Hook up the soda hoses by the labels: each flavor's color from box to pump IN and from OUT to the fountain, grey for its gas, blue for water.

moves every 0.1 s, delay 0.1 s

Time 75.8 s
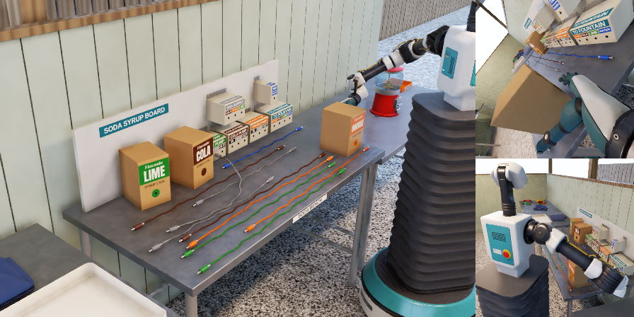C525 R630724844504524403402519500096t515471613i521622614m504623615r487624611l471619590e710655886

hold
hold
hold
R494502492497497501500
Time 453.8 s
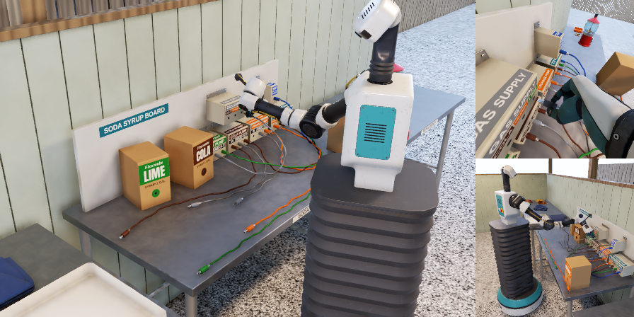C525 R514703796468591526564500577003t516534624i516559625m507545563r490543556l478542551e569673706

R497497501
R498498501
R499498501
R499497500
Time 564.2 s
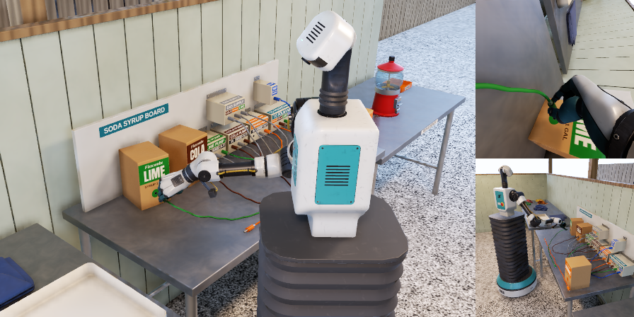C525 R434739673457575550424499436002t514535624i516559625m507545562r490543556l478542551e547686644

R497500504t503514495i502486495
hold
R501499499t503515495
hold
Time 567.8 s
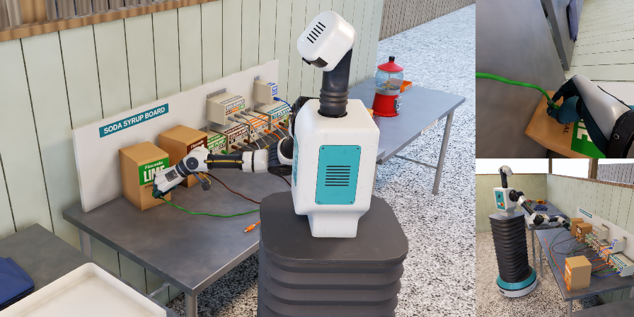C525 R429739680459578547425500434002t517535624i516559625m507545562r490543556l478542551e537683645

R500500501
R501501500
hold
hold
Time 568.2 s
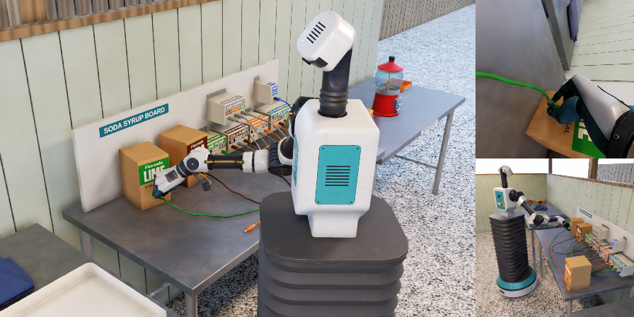C525 R429740680459578547425500434002t516535624i516559625m507545562r490543556l478542551e538683645

hold
R500498499
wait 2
Rt501530487
R500498499
hold
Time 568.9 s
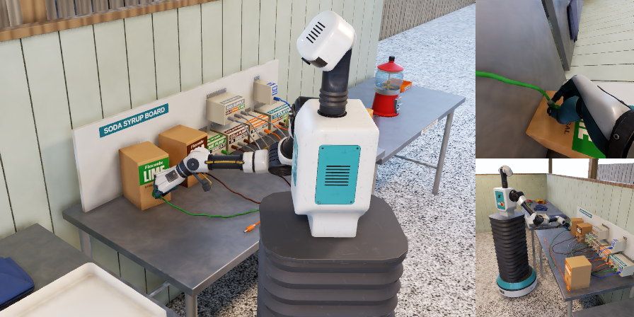C525 R429740680459578547425500434002t515535624i516559625m507545562r490543556l478542551e538683645

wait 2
Rt501528488i506472487
Rt500514495i502486495
Rt500499500i500501500
Rt500498500i500502500
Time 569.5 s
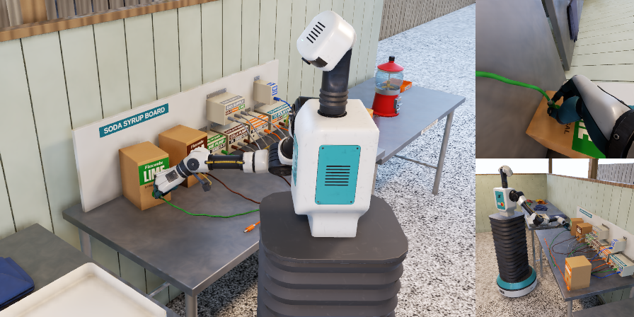C525 R429740680459578547425500434004t515534624i516560626m507545562r490543556l478542551e538683645

Rt500496500i500504500
Rt500497500i500504500
Rt500497500
Ri499501500m500500502r500499502l500499501
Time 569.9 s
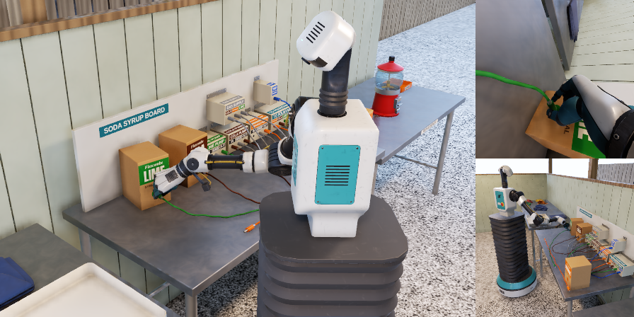C525 R429740680459578547425500434009t515530624i516564626m507545562r490543556l478542551e538683645

Rm500499506r500498504l500499504
R503499496500501500500m500499504r501497505l500499503
R505499493500503500500m499499507r500499506l501499505
R507499490500504500500m499500504
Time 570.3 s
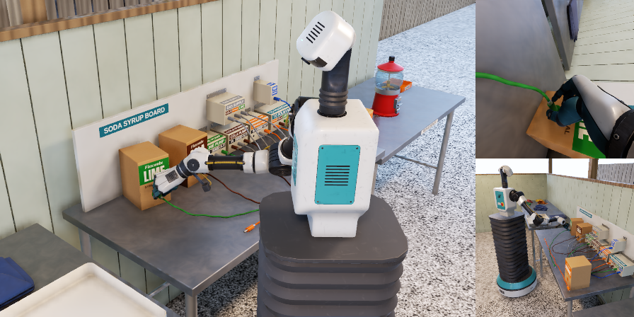C525 R430740679460578547424500435010t515529624i515565626m507544567r490540560l478540554e538684645

R507499490500504500500m500501504r500500504l500500503
R505499491500503501500m500500502l500500502
Rm500500502r500500502
Rm500500502
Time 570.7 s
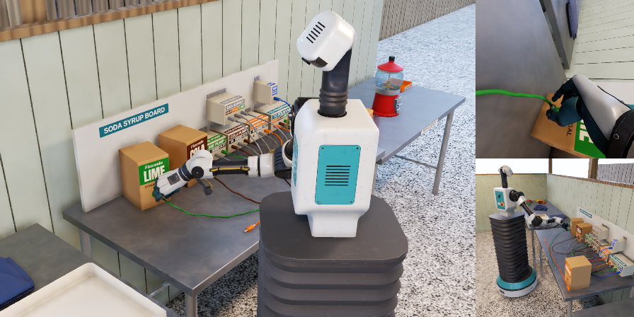C525 R432740676461578549421499439010t515529624i515565626m506543572r490540565l478540558e543686643

Rm500500502r500500501l501500501
Rt500502500i500498500m500500502l501499501
Rt500505500i501494500
R501497498t500505500
Rt500505500i501494500
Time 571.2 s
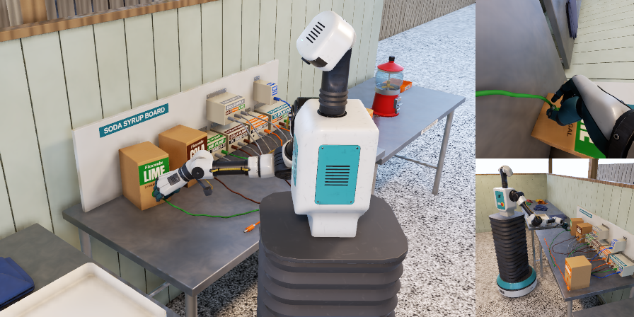C525 R432740676461578549421499439004t515533625i516560626m506543574r490540566l479539559e543686643

Rt500505500i501494500
Rt500505500i500494500
Rt500500499i501494500
Rt500505498i500495498
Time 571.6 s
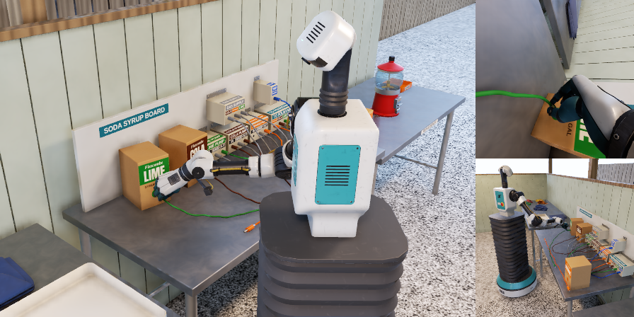C525 R432740676461578549421499439000t515535625i516556626m506543574r490540566l479539559e543686643

Rt501512497i502488496m500500498r500500498l500501498
Rt502518495i503484494m500500497r500500497
Rt502518495i503484494m500500497l501500497
Rm500500497r500500497l501500498
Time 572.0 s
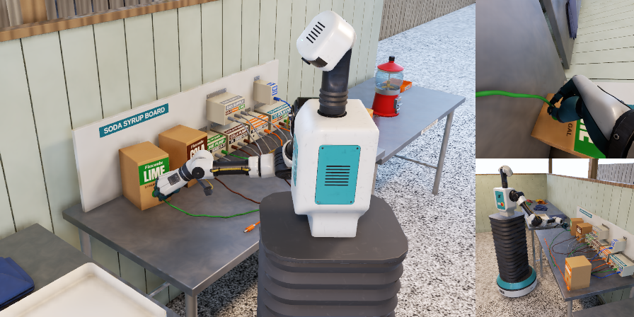C525 R432740676461578549421499439000t516537625i518554626m506544572r490540564l479540557e543686643

Ri502483493m500500497r500500497l501500498
Rt501517494m500500497l500500498
Rm500500497r500500497l500500498
hold
R500498498m500500497r500501497l500501498
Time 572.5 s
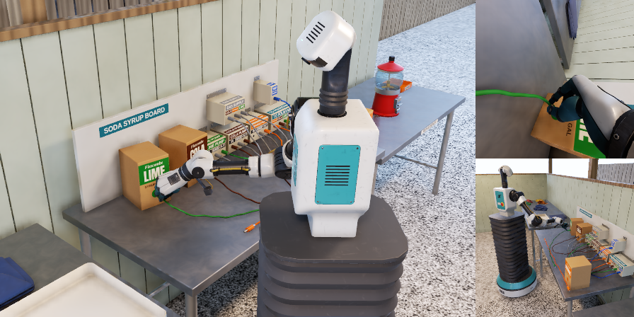C525 R432740676461578549421499439000t517537625i520554626m506544567r490540560l479540554e543686643

R500496498
R499496499m500500497r500501498l500501498
R499496501
R498497503m500501498r499501498l500501499
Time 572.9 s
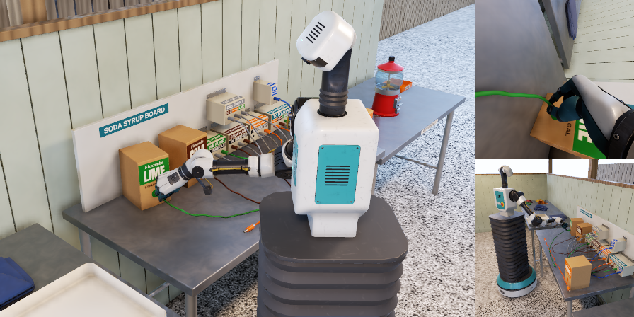C525 R432739676461578549421499439000t517537625i520554626m506544564r490541557l479541552e543685643

R497497504
R496497503501500500500
Rr500502499
hold
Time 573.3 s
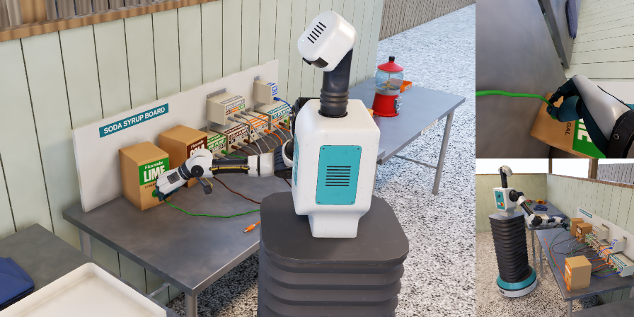C525 R432739676462578549421500439000t517537625i520554626m506545563r490542556l478542551e542685643

R497497503
hold
R496496503
R495495503
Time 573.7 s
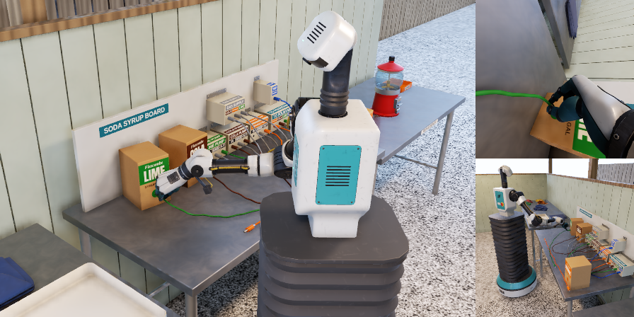C525 R432739677462579549421500439000t518537625i520554626m506545563r490543556l478542551e542685644

R493494504
R493495505
R493496507
R492496509
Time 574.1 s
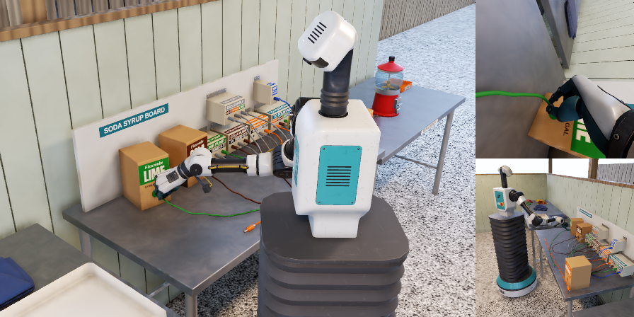C525 R431738677462579549421500439000t519537625i521555627m506545563r490543556l478542551e541685644

R491496510
R491496511
Rt496513496i498486495
R493496509t495509497i497490496m500500502r500499502l500500501
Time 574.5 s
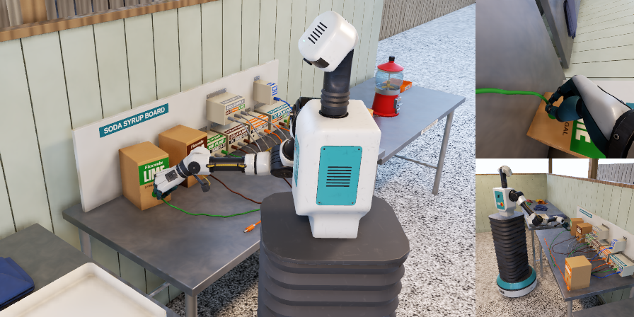C525 R430738678462579548421499439000t521537625i520555627m506545563r490543556l478542551e539685644

Rm500500503r500499503l501499502
hold
Rm500499503r500499502l501499502
R493496512
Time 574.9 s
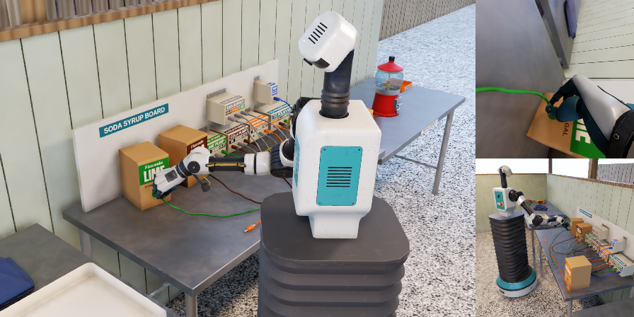C525 R430738677462579548421499439000t520537625i518555626m506544566r490542559l479541553e539685644

R493497514
hold
hold
hold
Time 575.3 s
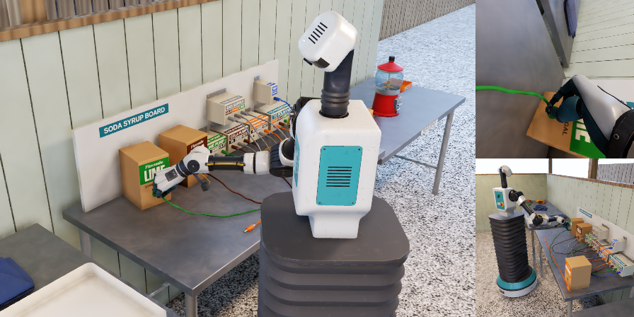C525 R430738679462579548421499439000t520535625i517554626m506544567r490542559l479540554e538684644

R498498503t496511497m500500501r500500501l500500501
R502498499t496506498i500497499m500500502r500500502l500500502
R502499498t496498499i498505500m500500505r500500503
R501498499t497493499i498510499m500500506r500501504l500500502
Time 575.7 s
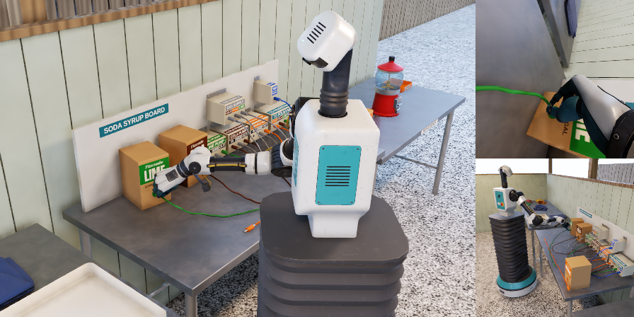C525 R430738679462578549421500439000t517536625i516556626m506543570r490541561l478540556e540684644

R501493497t498492500i498510499r500500502
R502488495i499510499r500500502l500500502
R506483492t500498500i500504500
R510480490500501500500i500501501r500499501
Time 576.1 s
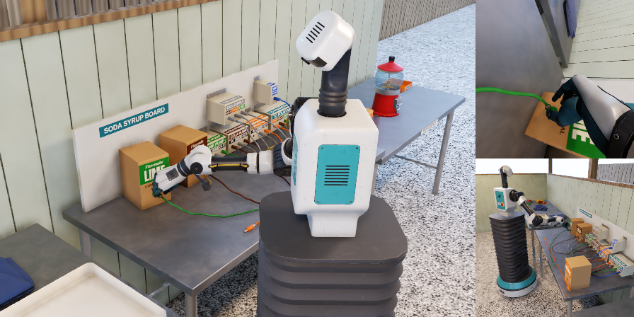C525 R431735677462578550421500439011t515528624i515566625m506544574r490542564l478540558e543683646

R521478485500504500500i500499501r500499501l500500501
R532477483501508500500
R539483483501512500500r500499501
R541489485500515501500l501499501
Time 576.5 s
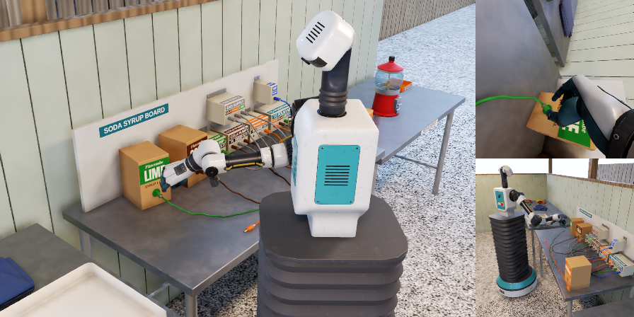C525 R444726671467577554415500448011t515529624i515565626m506543574r490541565l478540559e558676652

R542494487501518501500
R542497489501518500500
R544498490501518500500
R543498490501518501500
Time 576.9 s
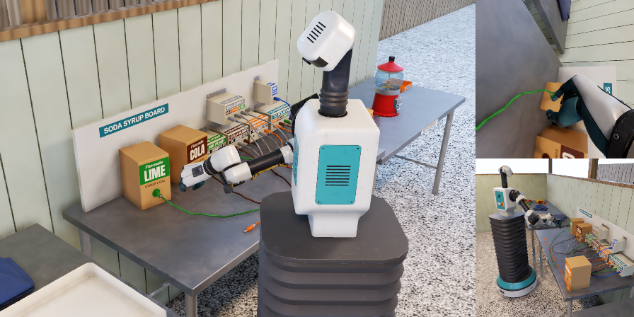C525 R463725667481577562404500471011t515529624i515565626m506543574r490540566l479539560e570666657

R543499490501518501500
R544499490501519500500
R543498491501519500500
R544498491501519500500
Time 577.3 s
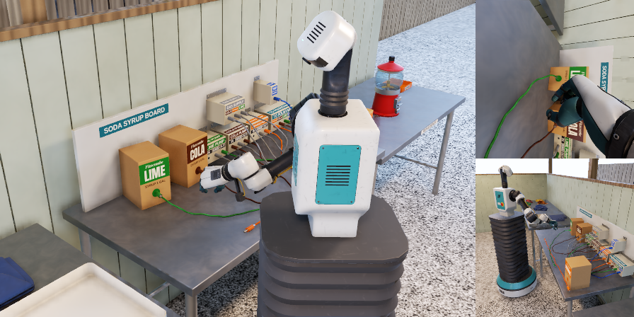C525 R482724663497576565400499498011t515529624i515565626m506543574r490540566l479539560e579662656

R543499491501518500500
R543499491501518499500
R543499491501518499500
R542499491501518500500
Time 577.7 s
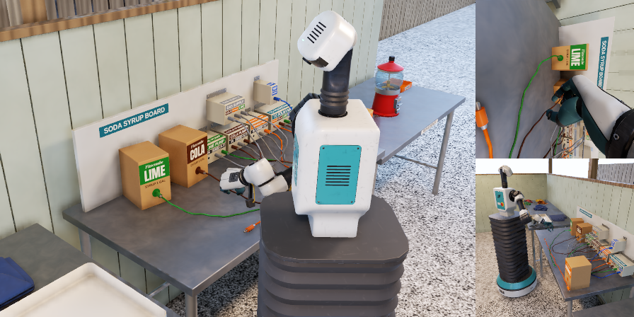C525 R502724659514575565403498524011t515529624i515565626m506543574r490540566l479539560e592667647

R543499490501518500500
R541499491501517500500
R526499494501511500500
R509499497
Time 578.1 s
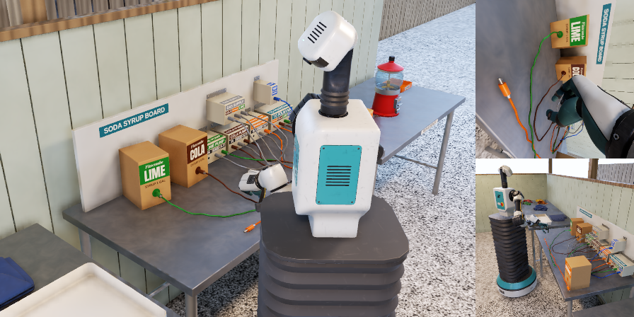C525 R519724656528575561411497545011t515529624i515565626m506543574r490540566l479539560e602670634

R500499499500501499500
hold
hold
hold
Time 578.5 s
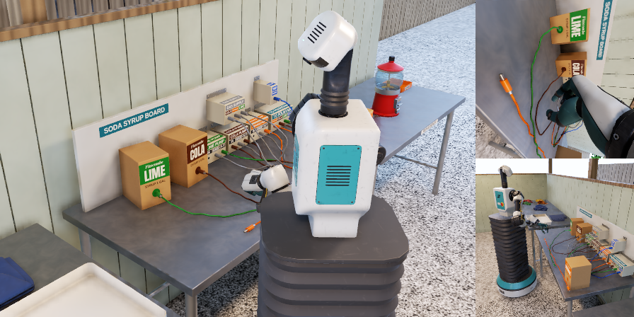C525 R519724656529574560411497546011t515529624i515565626m506543574r490540566l479539560e602670634

hold
R498499498
hold
R498500498
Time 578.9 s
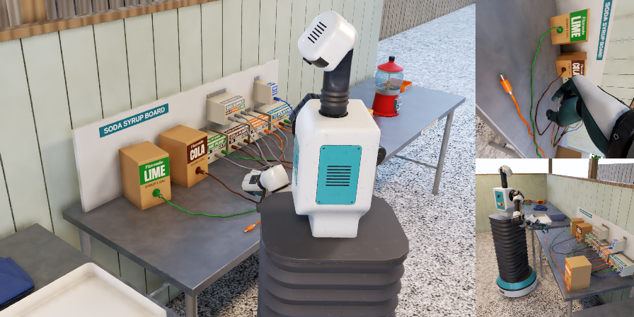C525 R519724656529574560411497546011t515529624i515565626m506543574r490540566l479539560e602670634

hold
hold
hold
hold
B499497499
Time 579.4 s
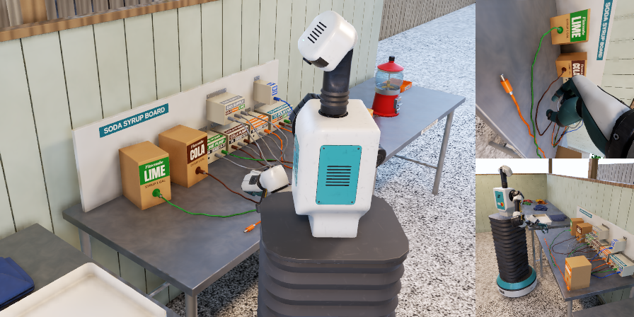C525 R519724656529574560411497546011t515529624i515565626m506543574r490540566l479539560e602671633

B497494498
B494491497
B492488496
B491484495
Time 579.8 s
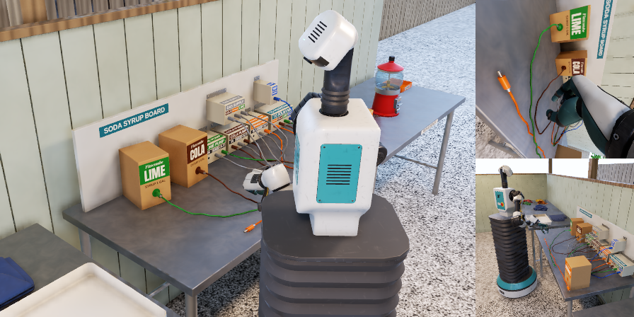C525 R522724660529574560411498546011t515529624i515565626m506543574r490540566l479539560e605670637

B490481494
B488479493
B486476492
B485474491
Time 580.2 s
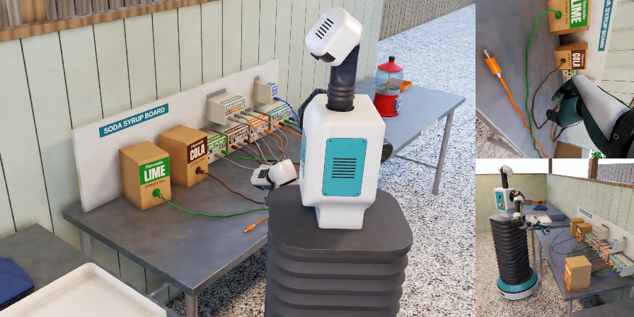C525 R529724669531574559412498548011t515529624i515565626m506543574r490540566l479539560e612670645

B484471490
B482470489
B481468489
B480466489
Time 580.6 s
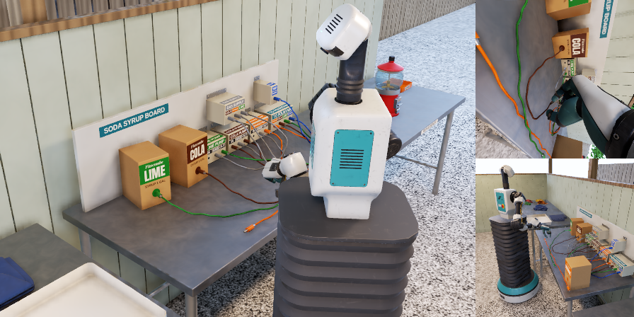C525 R541724683533574558414498551011t515529624i515565626m506543574r490540566l479539560e623670656

B480465488
B479463488
B479463488
B478462487
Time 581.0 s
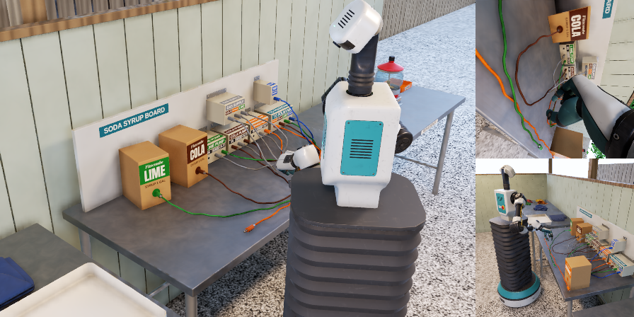C525 R555724699535574557416497554011t515529624i515565626m506543574r490540566l479539560e636670669

B478462487
B478462487
B478463487
B479464488
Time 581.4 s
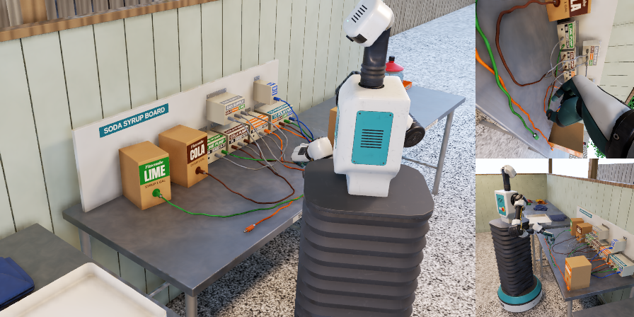C525 R571724715537574556418498557011t515529624i515565626m506543574r490540566l479539560e651671682

B480465488
B481466489
B481467489
B482469489
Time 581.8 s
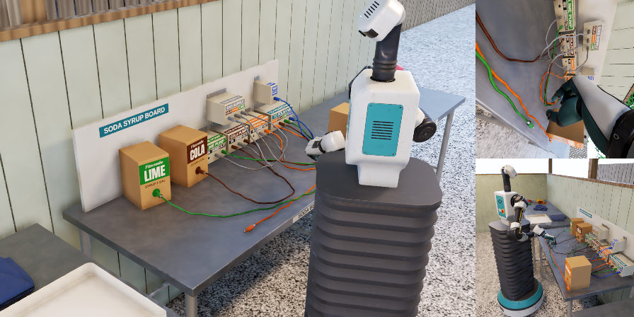C525 R584724728538574555420497560011t515529624i515565626m506543574r490540566l479539560e661671690

B483471490
B484473491
B486476492
B488478493
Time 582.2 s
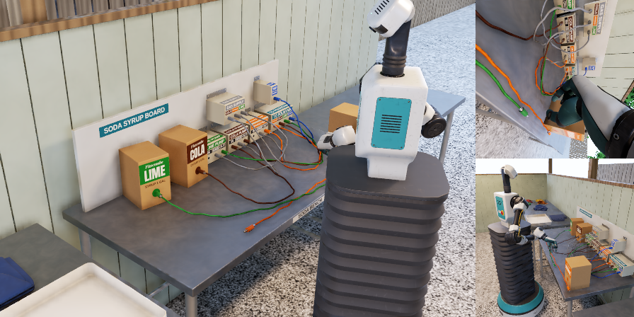C525 R597724739540574553422497562011t515529624i515565626m506543574r490540566l479539560e673671700

B489481494
B491484494
B492487495
B494490497
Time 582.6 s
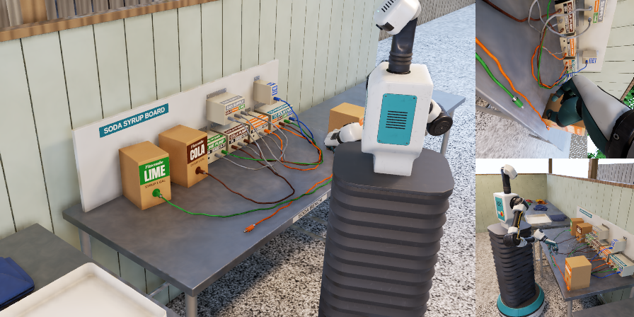C525 R606724747541574553423497564011t515529624i515565626m506543574r490540566l479539560e682671707

B496493498
hold
hold
hold
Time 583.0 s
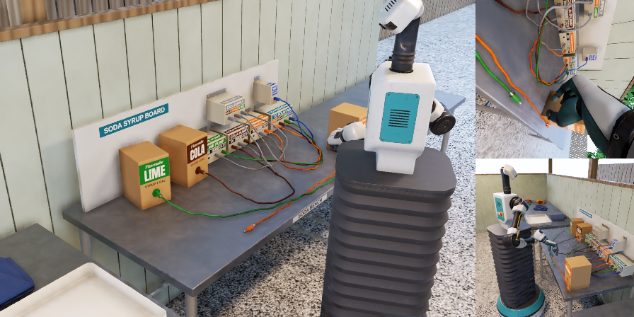C525 R608724749541574552423497564011t515529624i515565626m506543574r490540566l479539560e684671708

hold
hold
hold
R499517499
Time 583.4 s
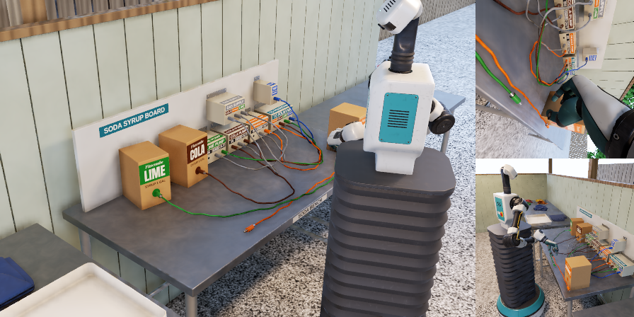C525 R608724748541574553423497564011t515529624i515565626m506543574r490540566l479539560e684671708

R497533498
R497534497
R497525497
R497518498
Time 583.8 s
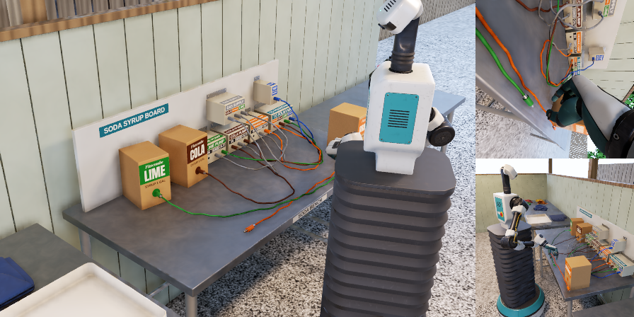C525 R607737748542574553423498564011t515529624i515565626m506543574r490540566l479539560e682680696

R498513499
hold
R499501499
hold
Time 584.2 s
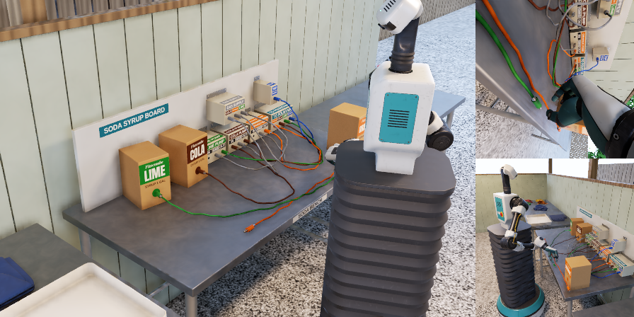C525 R607741748541574552423497564011t515529624i515565626m506543574r490540566l479539560e680681694

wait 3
R499498500
R499498501
hold
hold
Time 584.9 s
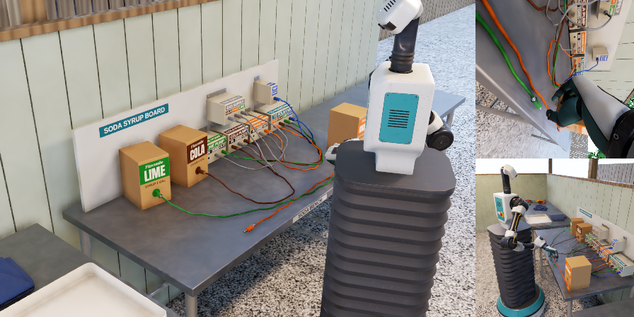C525 R607741748541574553423497564011t515529624i515565626m506543574r490540566l479539560e681681695

hold
R502507501
R505515502500501500500
R504516502
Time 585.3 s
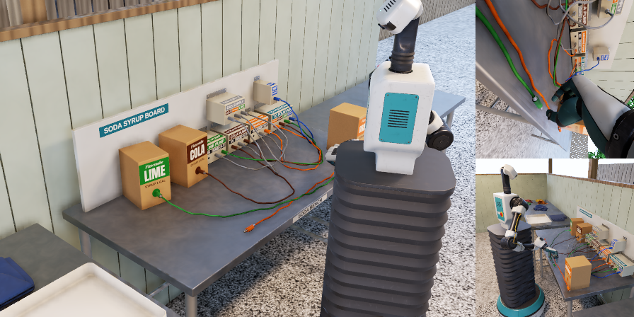C525 R608744749542574552424498564011t515529624i515565626m506543574r490540566l479539560e680681694

R502513502
R501510501
R500508500
R499506499
